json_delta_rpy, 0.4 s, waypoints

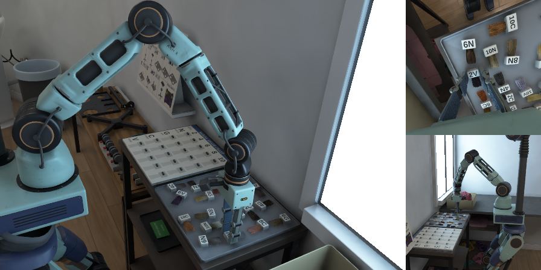R 445 -249 32, 0 1 -100, 11 99 1, 31. Base. Camera -31 -864 760, 45 75 -48, 87 -49 5

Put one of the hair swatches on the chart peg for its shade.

{"arm": {"position": {"x": 0.1, "y": 0.0, "z": 8.9}, "rotation": {"roll": -0.1, "pitch": 0.3, "yaw": 0.0}, "grip": 0.00}, "base": {"forward": 0.0, "left": -0.5, "turn_left": 0.0}}
